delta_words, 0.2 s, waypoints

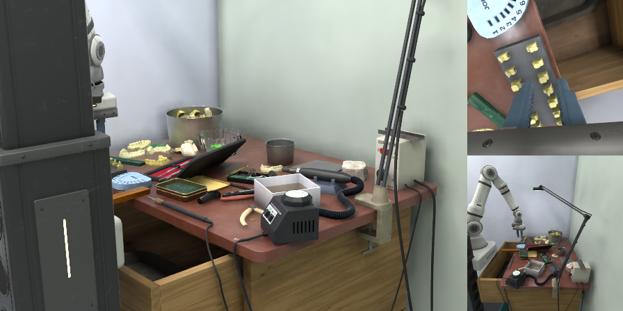R -322 401 1504, 0 100 7, -90 3 -44, 26. Base. Camera 469, -1 27 96, 100 2 0

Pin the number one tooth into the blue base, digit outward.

R right 2 down 10 away 3 tipnear 3 ccw 11 close 4 B500500500
